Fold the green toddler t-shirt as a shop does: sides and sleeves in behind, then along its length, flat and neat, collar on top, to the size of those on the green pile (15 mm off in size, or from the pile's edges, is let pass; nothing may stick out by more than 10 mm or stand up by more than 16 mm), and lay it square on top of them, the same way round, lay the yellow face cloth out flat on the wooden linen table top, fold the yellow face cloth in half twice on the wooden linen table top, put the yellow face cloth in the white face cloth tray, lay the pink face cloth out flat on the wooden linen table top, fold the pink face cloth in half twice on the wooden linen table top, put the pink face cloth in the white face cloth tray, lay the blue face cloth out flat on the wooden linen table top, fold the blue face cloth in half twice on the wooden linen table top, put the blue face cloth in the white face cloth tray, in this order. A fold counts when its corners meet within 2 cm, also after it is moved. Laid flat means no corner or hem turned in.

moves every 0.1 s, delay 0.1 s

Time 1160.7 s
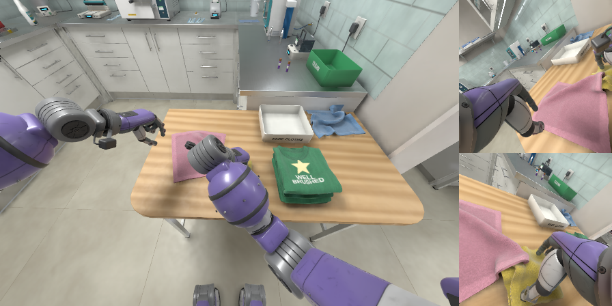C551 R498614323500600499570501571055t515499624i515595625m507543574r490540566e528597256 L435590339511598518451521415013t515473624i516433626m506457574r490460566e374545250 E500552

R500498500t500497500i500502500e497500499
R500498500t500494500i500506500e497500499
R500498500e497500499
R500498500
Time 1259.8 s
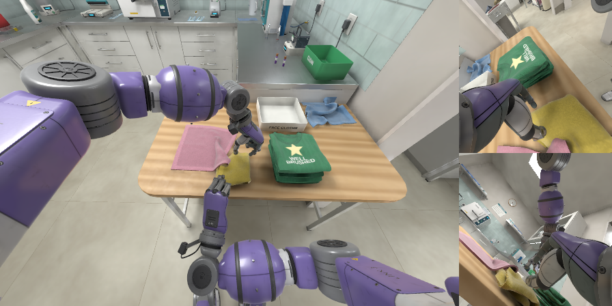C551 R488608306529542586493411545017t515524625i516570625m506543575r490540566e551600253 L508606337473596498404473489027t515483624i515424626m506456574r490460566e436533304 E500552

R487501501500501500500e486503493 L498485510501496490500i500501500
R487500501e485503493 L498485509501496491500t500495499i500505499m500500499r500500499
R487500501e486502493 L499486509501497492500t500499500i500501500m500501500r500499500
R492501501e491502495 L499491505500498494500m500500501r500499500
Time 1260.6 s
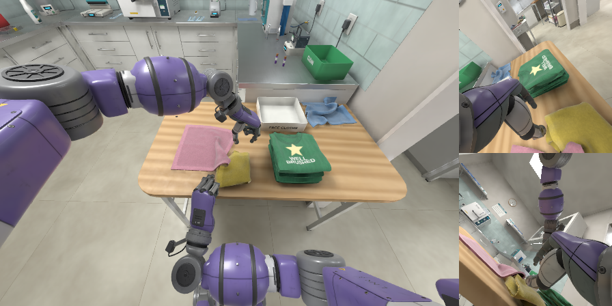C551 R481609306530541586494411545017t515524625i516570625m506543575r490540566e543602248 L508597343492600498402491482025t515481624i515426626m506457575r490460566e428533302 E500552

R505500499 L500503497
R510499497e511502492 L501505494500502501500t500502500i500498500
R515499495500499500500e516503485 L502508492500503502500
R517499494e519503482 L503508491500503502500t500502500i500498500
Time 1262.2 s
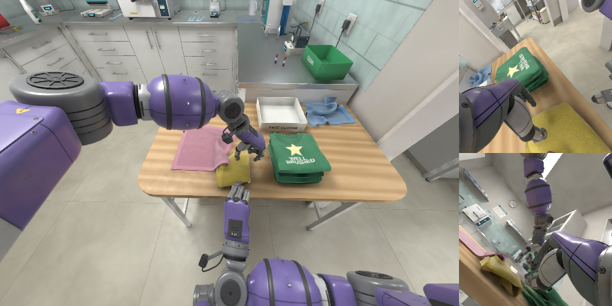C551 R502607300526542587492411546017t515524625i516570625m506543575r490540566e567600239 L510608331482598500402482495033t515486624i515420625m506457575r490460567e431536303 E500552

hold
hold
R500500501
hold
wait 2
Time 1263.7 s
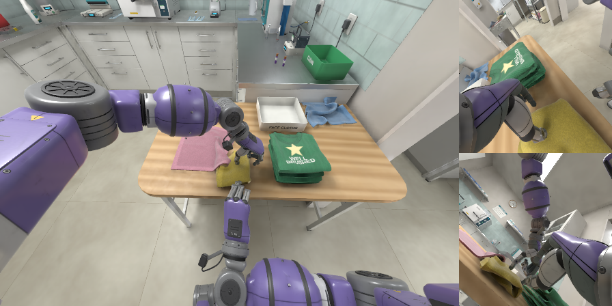C551 R502607300526542587492411545017t515524625i516570625m506543575r490540566e566600239 L510615331482598499402482495033t515486624i515420625m506457575r490460567e432539302 E500552

L500510499t500499500i500501500
L499506500t500494500i500505500m500500499r500500499
L498503500t500497500i500502500
L498501500t500497500i500502500
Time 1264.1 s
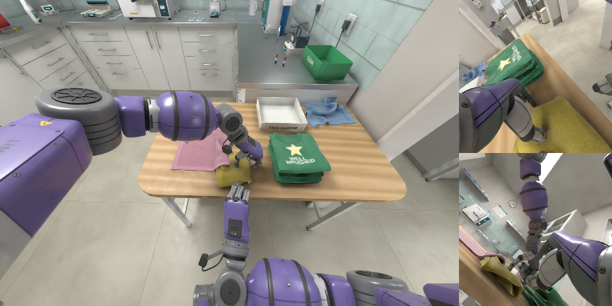C551 R502608300526542587492411545017t515524625i516570625m506543575r490540566e566600239 L510619331483599499402483495032t515486624i515421626m506457574r490460566e433542302 E500552

L498500500t501492499i501506499m500500498r500500498
L497500500t500496500i500503500m500500501r500500501
L497500500t501496500i500504500m500500501r500500501
L497501500t500499500i499501500
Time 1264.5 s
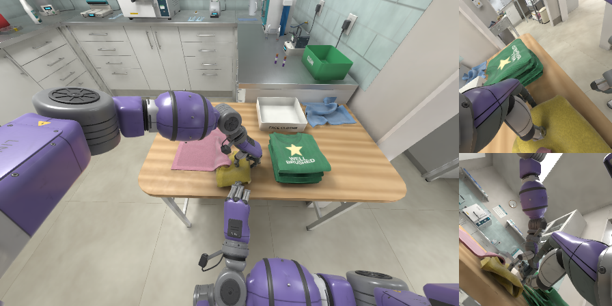C551 R502608300526542587492411546017t515524625i516570625m506543575r490540566e566600239 L509619331483598499402483495026t515482624i516427625m506457573r490460565e432541302 E500552

L497500500t500499500i500502500
L497500500t500494499i500506499m500500499r500500499
L497500500t501490499i501510498m500500497r500500497
Lt501489499i501511498
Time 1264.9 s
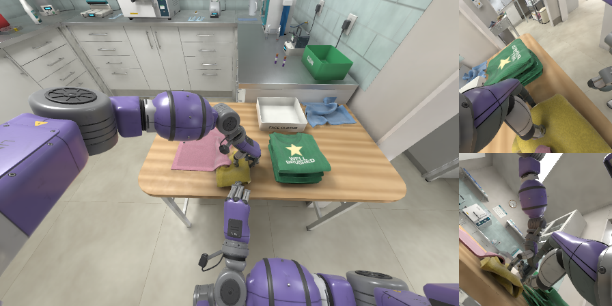C551 R502608300526542587492411545017t515524625i516570625m506543575r490540566e566600239 L508618331483599499402483495022t515479624i515429625m506457574r490460566e431541302 E500552

L498500500t501490499i501508499m500500497r500500497
L498500499t500492498i500506499m500500497r500500497
L497500499t500492498i500505499m500500497r500500497
Lt500493499i500505499m500500497r500500497
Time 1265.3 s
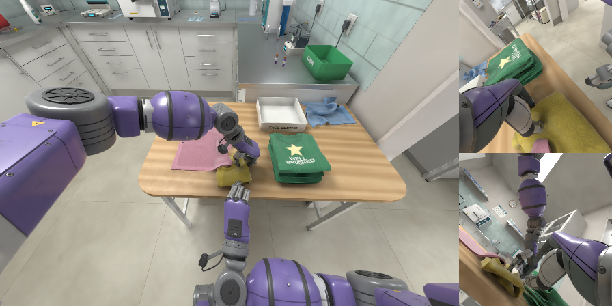C551 R502608300526542587492411545017t515524625i516570625m506543575r490540566e566600239 L507618331483599499402483495006t515470623i516440623m506457569r490460561e430541302 E500552

L498500500t501494499m500500497r500499497
L497500500t501494499i501504499m500500497
Lt501494499i501505499m500500497r500499498
L497500500m500499498r500499498
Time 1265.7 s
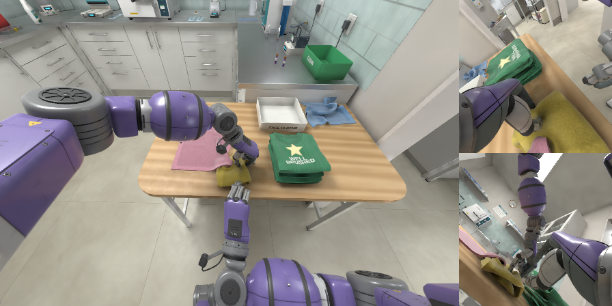C551 R502608300526542587492411545017t515524625i516570625m506543575r490540566e566600239 L506618331483599499402483495002t515466622i516442623m506457565r490459558e429541301 E500552

L497500500t500495499i500506499m500499498
L497501500t500494499m500499499r500499499
L497501500i501507498m500499499
L497500500t501493498
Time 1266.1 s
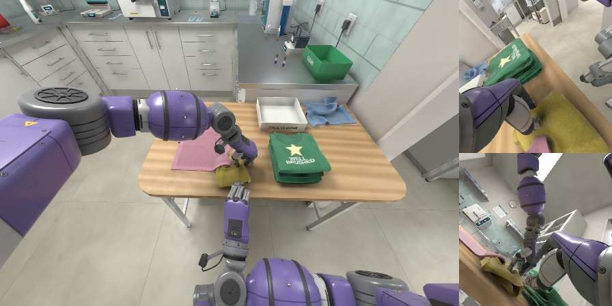C551 R502608300526542587492411545017t515524625i516570625m506543575r490540566e566600239 L505618331483599499402483495001t515465623i516442624m507456563r490458556e428541301 E500552

Li501508498
L497500500
L497500500
Lt500493498
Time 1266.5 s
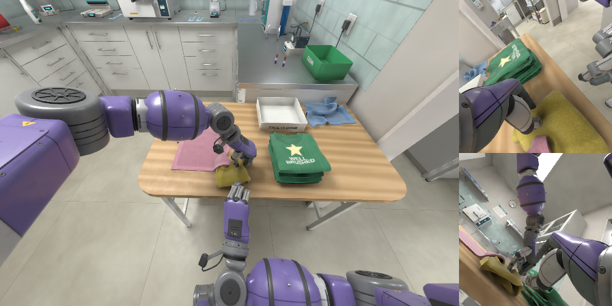C551 R502608300526542587492411545017t515524625i516570625m506543575r490540566e566600239 L504618331483599499402483495001t515465623i516443624m507455563r490457556e427541301 E500552

Li501508497
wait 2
L499497500
L498494500500500499500
L497491500500500498500
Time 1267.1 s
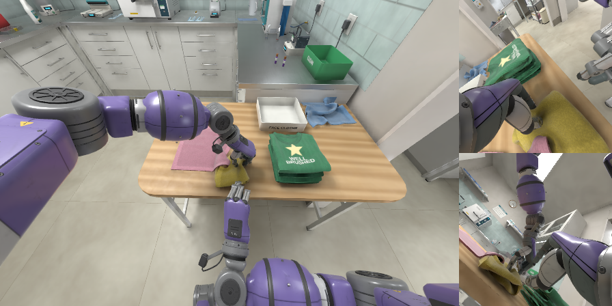C551 R502608300526542587492411546017t515524625i516570625m506543575r490540566e566600239 L504617331483599499402483495000t515465623i516443624m507455563r490457556e426540301 E500552

L497490500500500497500
L497489500
L496488500501501498500
L496487500501501497500
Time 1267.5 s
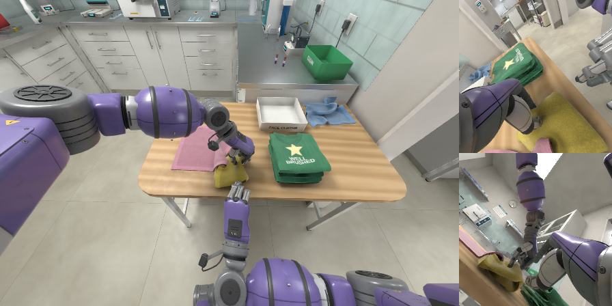C551 R502608300526542587492411545017t515524625i516570625m506543575r490540566e566600239 L502613331486599499401486495000t515464623i516443624m507455563r490457556e423539300 E500552

L496486501500501496500
L496486501500501496500
L495485500500501496500e489493497
L495485501500501496500
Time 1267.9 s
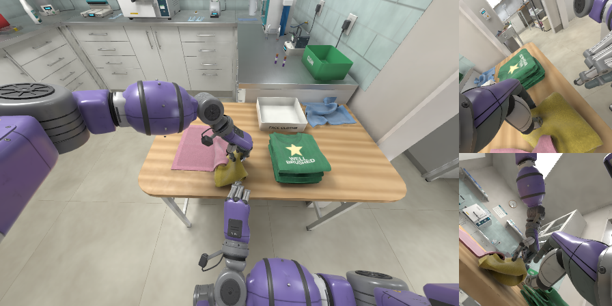C551 R502608300526542587492411545017t515524625i516570625m506543575r490540566e566600239 L501608331491600500401491496000t515464623i516443624m507455563r490457556e419538299 E500552

L495484500500501495500
L495484501500501494500
L494484501500501494500
L494485500500501494500
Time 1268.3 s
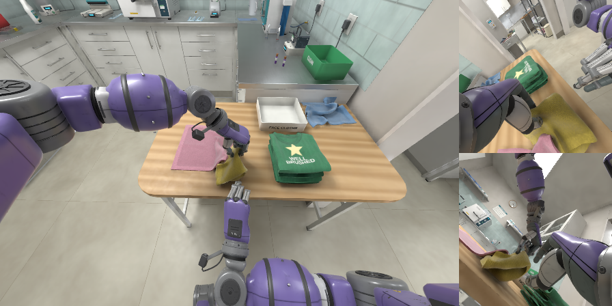C551 R502608300526542587492411545017t515524625i516570625m506543575r490540566e566600239 L499601331498600500400498497000t515464623i516443624m507455563r490457556e414536297 E500552

L494486500500501494500
L495487500500501494500
L495489501500501494500
L496491501499501494500
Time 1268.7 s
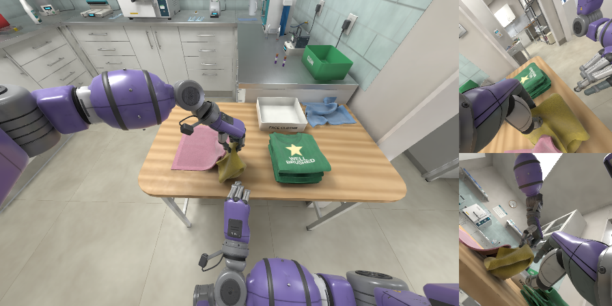C551 R502608300526542587492411545017t515524625i516570625m506543575r490540566e566600239 L497595331506600501400506499000t515464623i516443624m507455563r490457556e409537295 E500552

L495492501500500495500
L495493501500500495500
L496493500500500495500
L497495500500500495500
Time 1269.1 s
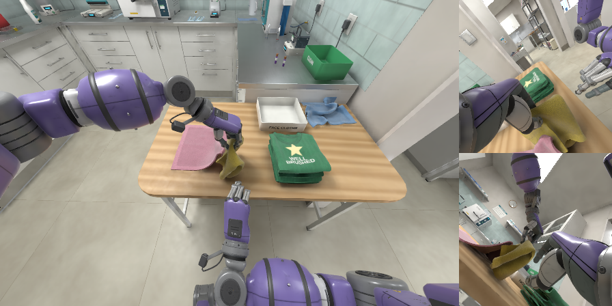C551 R502608300526542587492411545017t515524625i516570625m506543575r490540566e566600239 L495592332515599500401515499000t515464623i516443624m507455563r490457556e405538292 E500552

L497495501500500495500
L496497500500500496500
L497497500500500496500
L497497500500500497500
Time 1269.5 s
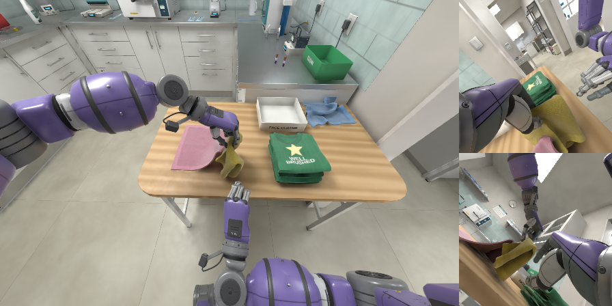C551 R502608300526542587492411546017t515524625i516570625m506543575r490540566e566600239 L494590332520598500402520499000t515464623i516443624m507455563r490457556e403540290 E500552

L498498501500500497500
L499499500
hold
L500500500
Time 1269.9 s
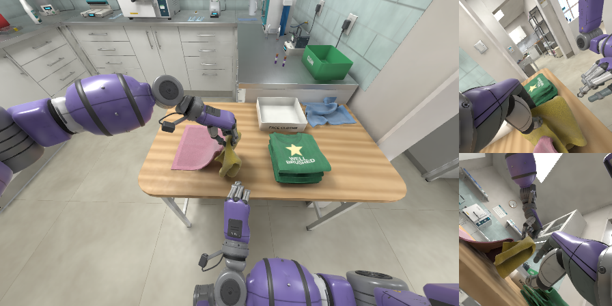C551 R502608300526542587492411546017t515524625i516570625m506543575r490540566e566600239 L494589332524597501403524499000t515464623i516443624m507455563r490457556e401541289 E500552

hold
hold
hold
hold
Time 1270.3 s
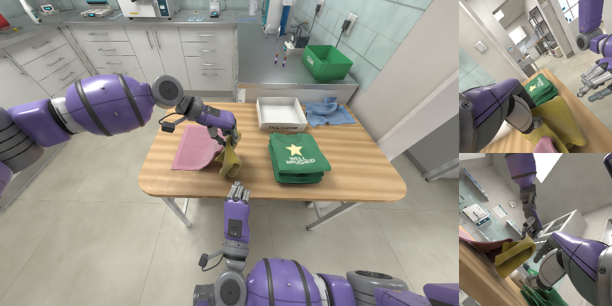C551 R502608300526542587492411546017t515524625i516570625m506543575r490540566e566600239 L494589332524597501403524499000t515464623i516443624m507455563r490457556e402541289 E500552

hold
hold
hold
hold
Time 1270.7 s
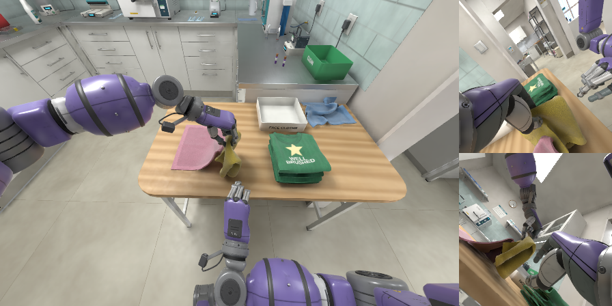C551 R502608300526542587492411546017t515524625i516570625m506543575r490540566e566600239 L494589332524597501403524499000t515464623i516443624m507455563r490457556e402541289 E500552

hold
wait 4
L502500500e502497502
L505500500e503497503
L507500500e505500504
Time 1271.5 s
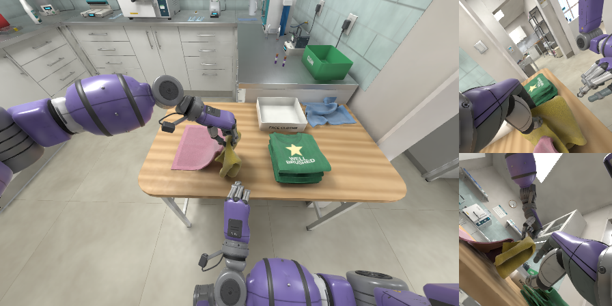C551 R502608300526542587492411545017t515524625i516570625m506543575r490540566e566600239 L494589332524597501403524500000t515464623i516443624m507455563r490457556e402540290 E500552

L507500500499500499500e504501503
L508500500
R500500499 L508500500500500499500
L509500500
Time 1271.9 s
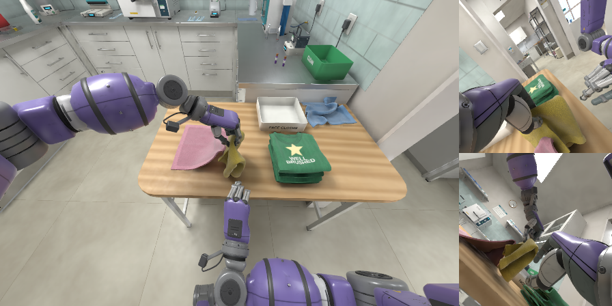C551 R502607300526542587492411546017t515524625i516570625m506543575r490540566e566600239 L497589332525597500403525499000t515464623i516443624m507455563r490457556e404540291 E500552

L509500500500500499500
L509500500
L510501500500500499500
R500500499 L511500500
